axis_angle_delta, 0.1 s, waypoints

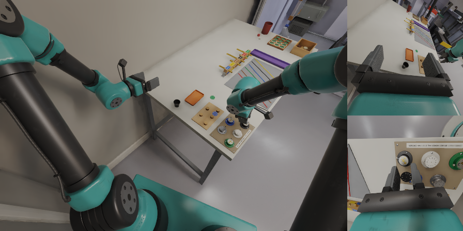R 564 -126 66, 7 -30 -95, -97 22 -14, 28. L 501 335 206, 91 -38 -16, -33 -91 26, 94. Camera 37 27 691, 54 22 -81, 38 -93 0

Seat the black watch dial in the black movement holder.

right position: 0.3 -1.1 -0.5; rotation: -0.32 0.95 -0.04 8.5; gripper: 2.5
left position: 0.0 0.0 0.0
